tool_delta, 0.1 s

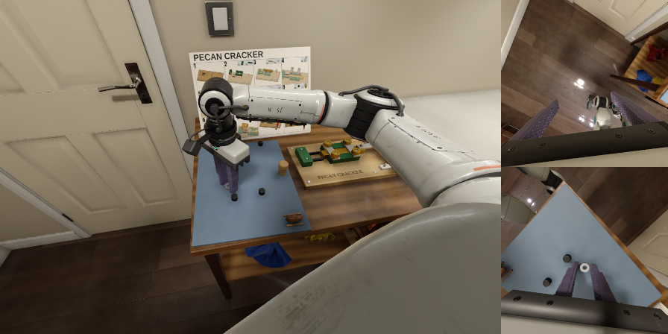R -63 424 341, 0 100 0, -73 0 69, 32. L -440 254 -12, 0 100 0, 66 0 76, 128. Base. Head -29 46. Camera 444, 0 72 70, 100 0 0

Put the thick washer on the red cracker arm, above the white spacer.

R500500500500500500477 B500500500
